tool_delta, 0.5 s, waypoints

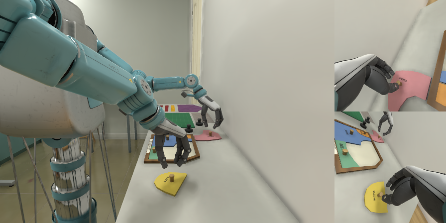R 8 253 488, 0 100 -1, 88 1 48, 24, tips 14 27 125, 21 66 125, 4 66 125. L 199 260 854, 0 100 0, -85 0 52, 24, tips 15 -27 124, 22 -67 126, 4 -66 125. Base. Camera 319, 0 22 98, 100 1 0

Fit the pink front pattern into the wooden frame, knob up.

R500500500500500500501t500500500i500500500m500501500 L500500534500500500501t500500500i500500500m500500500 B500500500
